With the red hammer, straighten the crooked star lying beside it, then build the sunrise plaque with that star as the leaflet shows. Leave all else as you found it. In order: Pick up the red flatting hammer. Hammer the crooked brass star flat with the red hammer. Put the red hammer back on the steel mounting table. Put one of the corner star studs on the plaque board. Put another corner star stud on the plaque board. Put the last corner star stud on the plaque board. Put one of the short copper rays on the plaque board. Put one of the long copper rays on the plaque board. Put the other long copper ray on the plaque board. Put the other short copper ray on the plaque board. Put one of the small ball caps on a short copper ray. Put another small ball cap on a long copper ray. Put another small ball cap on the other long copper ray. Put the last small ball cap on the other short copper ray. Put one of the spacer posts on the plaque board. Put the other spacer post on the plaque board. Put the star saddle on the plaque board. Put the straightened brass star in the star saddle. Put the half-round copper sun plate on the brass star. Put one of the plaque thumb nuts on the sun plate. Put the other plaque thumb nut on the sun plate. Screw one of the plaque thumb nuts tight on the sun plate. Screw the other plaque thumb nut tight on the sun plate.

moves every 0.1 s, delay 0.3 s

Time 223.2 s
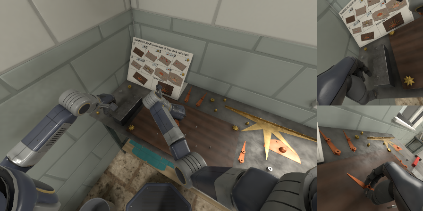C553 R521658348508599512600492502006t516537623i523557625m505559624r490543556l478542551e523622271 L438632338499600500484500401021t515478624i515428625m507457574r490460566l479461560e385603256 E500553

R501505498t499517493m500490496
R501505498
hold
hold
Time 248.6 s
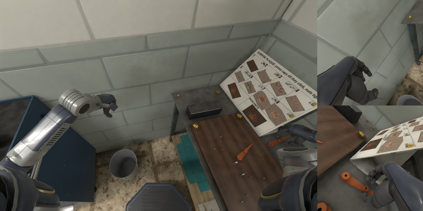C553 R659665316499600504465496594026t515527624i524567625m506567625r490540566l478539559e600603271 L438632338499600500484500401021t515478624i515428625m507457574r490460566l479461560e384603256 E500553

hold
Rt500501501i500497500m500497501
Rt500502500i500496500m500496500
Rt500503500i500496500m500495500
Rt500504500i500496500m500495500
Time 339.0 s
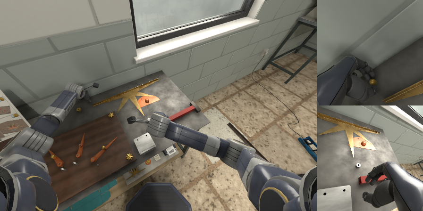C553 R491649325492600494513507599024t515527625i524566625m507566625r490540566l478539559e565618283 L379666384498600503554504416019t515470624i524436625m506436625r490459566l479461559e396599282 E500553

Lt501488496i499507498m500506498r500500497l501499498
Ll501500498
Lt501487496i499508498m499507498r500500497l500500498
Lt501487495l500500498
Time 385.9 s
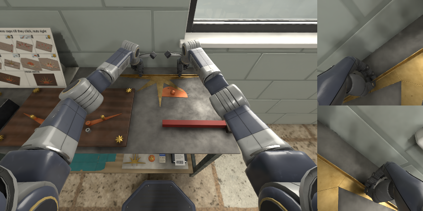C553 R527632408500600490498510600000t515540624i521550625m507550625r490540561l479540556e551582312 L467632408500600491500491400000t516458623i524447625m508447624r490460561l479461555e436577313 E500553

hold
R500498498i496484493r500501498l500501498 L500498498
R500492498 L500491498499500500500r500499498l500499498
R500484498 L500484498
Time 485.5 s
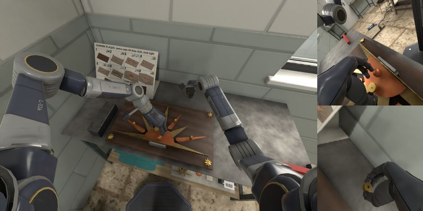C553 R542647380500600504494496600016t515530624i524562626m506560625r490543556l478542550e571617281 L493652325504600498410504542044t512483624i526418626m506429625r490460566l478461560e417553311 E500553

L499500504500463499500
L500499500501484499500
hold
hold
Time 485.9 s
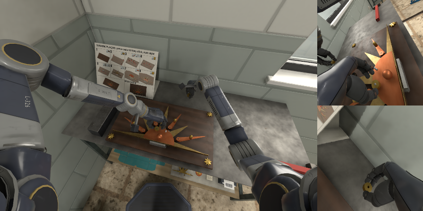C553 R542648380500600503494497600016t515530624i524562626m506560625r490543556l478542550e572617281 L493652328504600500403504478033t515477624i524429625m506429625r490460566l478461560e415545309 E500553

L500503499500481501500
L499508499500464501500
L499511498500469501500
L499512498500482501500t500498500i500503500m500505500
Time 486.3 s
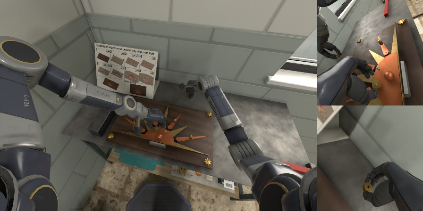C553 R542648380500600503494497600016t515530624i524562626m506560625r490543556l478542550e572617281 L493653328504600501407504464033t515477624i524429625m506429625r490460566l478461560e417543309 E500553

L499508498500492500500t500497500i500504500
L499503499t500497500i500504500m500505500
Rt502519494m500493497 Lt500496500i500504500m500505500
Li500504500m500505500
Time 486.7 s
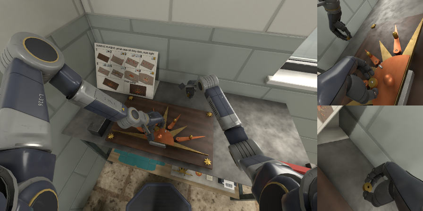C553 R542648380500600503494497600016t515530624i524562626m506560625r490543556l478542550e571617281 L492657328503600502423503436028t515476624i524432625m506433625r490460566l478461560e423545312 E500553

Lt500496500i500504500m500505500
Lt500496500i500504500m500500499
Lt500501500i500504500
Lt500495499i499502500m500504499
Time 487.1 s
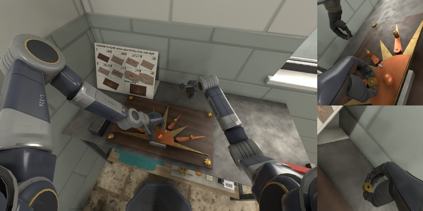C553 R542648380500600504494497600016t515530624i524562626m506560625r490543556l478542550e572617281 L492657328503600502423504436021t515473624i524436625m507437626r490460566l478461560e423545312 E500553

Lt501484496i498507498m499511497r500499498l500500498
L500500499500503500500t502477492i498510496m499513495r500500497l501500497
L501500499500519500500t503478493r500500497
L501499499500537500500t503477492i499511496m500512495r500500497l501499497
L500499499500545500500t502475491i498511496r500500497
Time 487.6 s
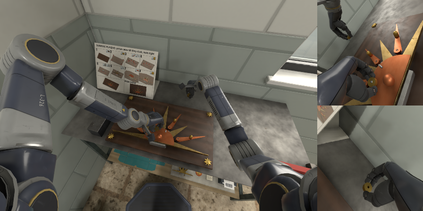C553 R542648380500600504494497600016t515530624i524562626m506560625r490543556l478542550e571617281 L492657328503600502422503438017t514471624i523438625m506439625r490460564l479461558e423545312 E500553

L499500498500543500500i498512496r500500497l501500498
L498499497500527500500t496474490i497513495m500510496r500500497l500500498
Lt493472489i498516494m500510495l500500498
Lt491473489i498518493r500499497l500500498
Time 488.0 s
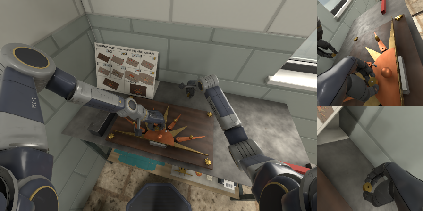C553 R542648380500600503494497600016t515530624i524562626m506560625r490543556l478542550e572617281 L493657329503600501400503492014t523469624i524437625m506443624r490460561l479460555e415551309 E500553

Lt490472488l500499498
L499499498500500500500t489473488
hold
Lt488473488i496517494r499499499l500499499
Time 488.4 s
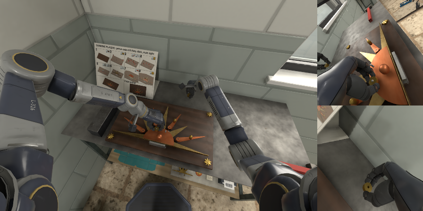C553 R542648380500600503494497600016t515530624i524562626m506560625r490543556l478542550e572617281 L492657329503600501400503500013t523468624i525437625m506443624r490459557l479460552e414553309 E500553

hold
L500499499500500500500t487473488r500499499
hold
Lt487473488m500510496r500498499
Rt504520493
Lt489474489i497517494m500509496
R498499495500497500500 L500500498499492499500t495487496i499508498m500505498r500501500
R494499490501491500500 L500500496498478499500t501500500i499500500m500500499
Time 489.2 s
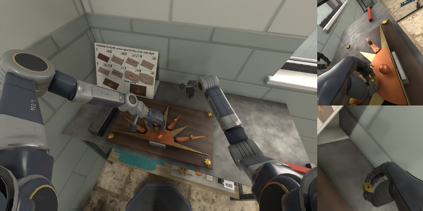C553 R542648380500600504494497600016t515530624i524562626m506560625r490543556l478542550e572617281 L492657329503600501400503500014t521468624i525437625m506442625r490457556l478458551e414553309 E500553

R489500483500483500500 L500500495498478499500t501501500i500498500m500498500
R485500476500476500500 L500500496499489500500t501502500i500497500m500498500
R482500472500472500500 L500494497t501503500i500496500m500497500
R480500470500469500500 L500485496t499507500i499493500m500490500r500501502l500501502
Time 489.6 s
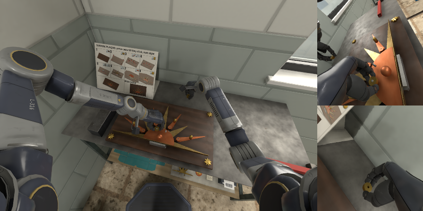C553 R539648376500600504480496598016t516530624i524562626m506560625r490543556l478542550e573618278 L492657329504600500403504477018t520471624i525435626m506440625r490458556l478458551e414550309 E500553

R480500470500468500500 L493481490500503500500t497505500i499496500m500489499r500502506l500501503
R480500469500468500500 L481482481501506500500t496503500l501503504
R480500469499468500500 L471486472501509500500t496501500i500501500m500498500l501501505
R479500470499468500500t502519494i497486495e506495503 L465491466500512500500r500500502
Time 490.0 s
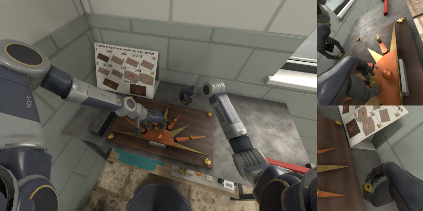C553 R531648364499600504439496579016t516530624i524562626m506560625r490543556l478542550e574620273 L491652327504600500403504476031t520476624i524429626m506431625r490459558l478459553e413545308 E500553

R479500470499469500500e506494506 L466495466500512500500t498500500r500500502l500500503
R480501470499469500500 L470497470500510500500m500501500r500500502
R480501470499468500500 L477497476500508501500r500500502l500500502
R480500470500468500500 L485498483500506501500r500500502
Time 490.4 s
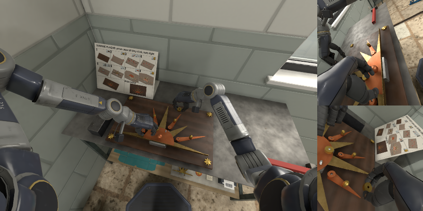C553 R521649350498600502407497537016t516530624i524562626m506560625r490543556l478542550e577619274 L476648312504600500400504493032t516477624i524430626m506429625r490460563l479461558e399541299 E500553

R481500470500468501500 L492499490r500500502
R481501470499469500500 L497500496499501500500
R482501472499471500500
R483500475499474500500
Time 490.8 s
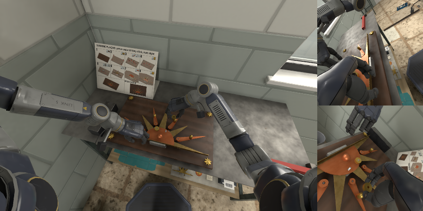C553 R513649338497600501400497495016t515530624i524562626m506560625r490543556l478542550e576618277 L470647306504600500400504500032t515477624i524430626m506429625r490460565l478461560e392540293 E500553

R487500479500479500500
R491500485500485500500e497494510
R495500491500491500500
R499499496
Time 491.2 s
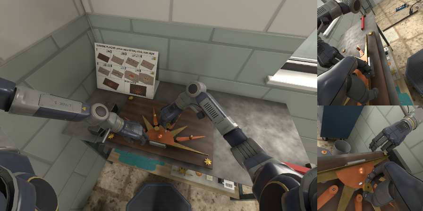C553 R506649327497600500410497457016t515530624i524562626m506560625r490543556l478542550e574616282 L470647306504600499400504500032t515477624i524430626m506429625r490460566l478461560e392541293 E500553

hold
hold
R500500499 L500499499
hold
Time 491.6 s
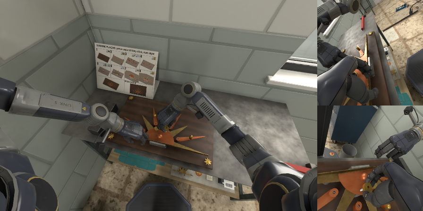C553 R505649325497600499413497450016t515530624i524562626m506560625r490543556l478542550e573615284 L470647306504600499400504500032t515477624i524430626m506429625r490460566l478461560e392541293 E500553

hold
hold
R501500499
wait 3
Le496504498
Le493509496
Le491512494
Le490513493
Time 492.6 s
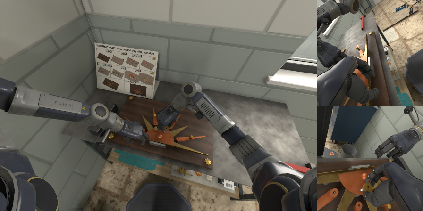C553 R505650325497600499413497450016t515530624i524562626m506560625r490543556l478542550e573615284 L470647306504600499400504500032t515477624i524430626m506429625r490460566l478461560e391541292 E500553

R500499499 Le489515492
Rt501520494 Le490517492
L500499498e488516490
L495495495e486511485
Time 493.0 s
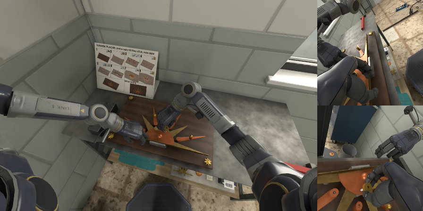C553 R505649325497600499413497450016t515530624i524562626m506560625r490543556l478542550e573615284 L470647306504600499400504500032t515477624i524430626m506429625r490460566l478461560e387546289 E500553

L489489490e486500481
L480481482e482489470
L472474476e477482456
L468471473e476480445
